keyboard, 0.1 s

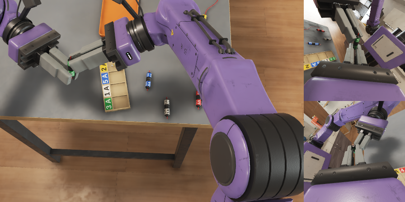R -147 581 308, -92 29 -27, -14 40 90, 11. L -169 611 296, 77 12 -63, -54 -41 -74, 11. Camera 769, 0 93 36, 100 0 0

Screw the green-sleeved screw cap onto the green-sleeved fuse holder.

R> x11 L> z13
